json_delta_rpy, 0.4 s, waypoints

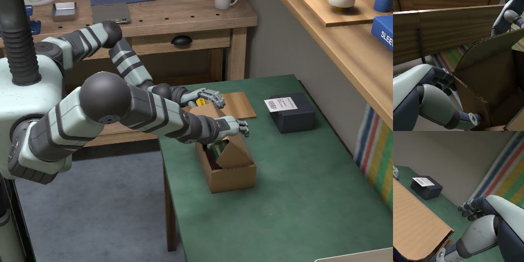R 527 -91 1032, 20 43 -88, 93 20 31, 81, tips 12 -9 104, 17 87 105, 3 87 105, -11 88 102. L 536 98 977, 56 -71 -43, -39 23 -89, 56, tips 12 -6 105, 15 -77 104, 3 -73 106, -11 -73 102. Base. Camera 244 -1127 1835, 16 79 -59, 98 -19 0

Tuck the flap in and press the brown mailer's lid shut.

{"right": {"position": {"x": -0.7, "y": 24.8, "z": 5.1}, "rotation": {"roll": -5.9, "pitch": 15.1, "yaw": -6.4}, "thumb": {"thumb_x": 0.0, "thumb_y": -0.1, "thumb_z": 0.2}, "index": {"index_x": 0.4, "index_y": 0.6, "index_z": 0.1}, "middle": {"middle_x": 0.0, "middle_y": 0.2, "middle_z": 0.0}, "ring": {"ring_x": 0.1, "ring_y": 0.1, "ring_z": 0.0}}, "left": {"position": {"x": -0.1, "y": 0.2, "z": 0.4}, "rotation": {"roll": 0.0, "pitch": -0.1, "yaw": 0.0}, "grip": 0.64, "thumb": {"thumb_x": 0.2, "thumb_y": 0.1, "thumb_z": 0.0}, "index": {"index_x": 6.3, "index_y": 8.4, "index_z": 1.8}, "middle": {"middle_x": 0.3, "middle_y": 0.5, "middle_z": 0.0}, "ring": {"ring_x": 0.0, "ring_y": 0.2, "ring_z": 0.0}}}
